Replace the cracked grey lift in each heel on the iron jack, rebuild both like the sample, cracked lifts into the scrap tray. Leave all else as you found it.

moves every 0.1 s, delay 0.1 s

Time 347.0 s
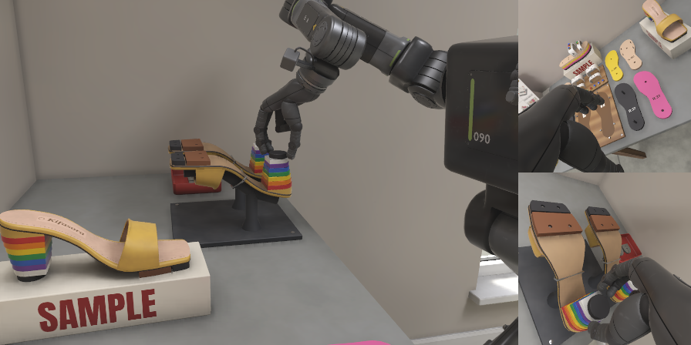C516 R511547453499600502425498567043t514518625i524576626m506576626r490540562l478540556e527478510 L569509346500600500594500533096t515512623i521394624m504394625r487393622l472396602e631501298

R500499501500459500500r500500502e513511540
R501499502499448500500r500500502l500500501
R501499502499444500500r500500502l500500501e528528561
R501499502499444501500
R500499501500447501500
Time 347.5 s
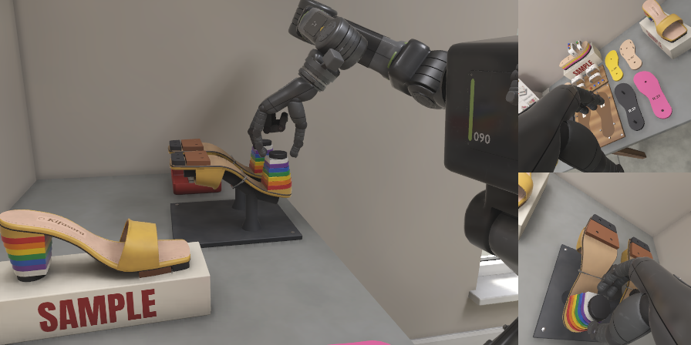C516 R511547453499600500400499499043t515518625i524576626m506576626r490540565l478540558e535486531 L569509346500600500594500533096t515512623i521394624m504394625r487393622l472396602e631501298

R500499501500450500500l500499501
R500500500499453500500e523523527
R500499500499455500500l501499501
R499499500499456500500
R499499500499457500500
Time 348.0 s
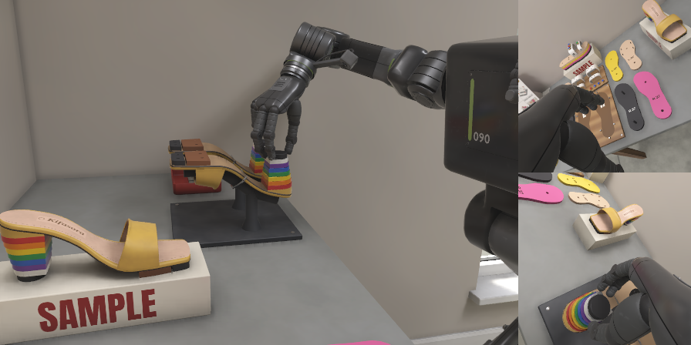C516 R511547453499600499443498418043t515518625i524576626m506576626r490540566l479539560e547501549 L569509346500600500594500533096t515512623i521394624m504394625r487393622l472396602e631501298

R499500500499457500500e491510495
R500499500500456500500t500503500i499496500m501497500e483512490
R500500500500452500500t500506500i499494500m501494500
R500500500500447500500i500494500
R500499499500450500500t500505500i500494500m500494500
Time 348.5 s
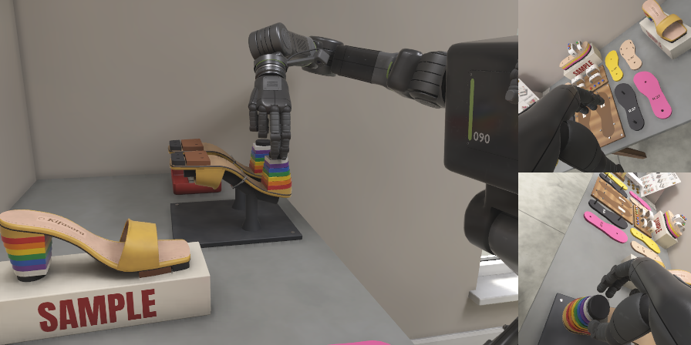C516 R511547453501600498520498402035t515522625i523571626m507572626r490540566l479539560e538505543 L569509346500600500594500533096t515512623i521394624m504394625r487393622l472396602e631501298

R501499499500460500500t500505500i500493500m500494500
R501499500500486500500t500500499i500498500m500494500
R501499501500515500500t500504499i500497499m500498499e509497510
R501499502500538501500t500510498i499496498m500498498r500500498l500501498
R501500502500549501500t501514497i499494498m499496497r500500497l500500497
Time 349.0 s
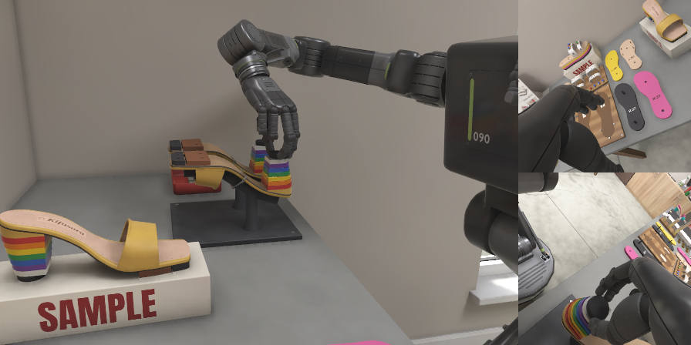C516 R511547453501600499544498410030t514523624i524568626m507568626r490540566l479539560e537504541 L569509346500600500594500533096t515512623i521394624m504394625r487393622l472396602e631501298

R501499501500551500500m499494497r500500497l501500497
R500499500499549500500i499493499r500500497l501500497
R500499500499546501500t503511498m500493498r500500497
R501499500500546501500r500500497l500500498e509495506
R501499500500545500500r500500497l500500498
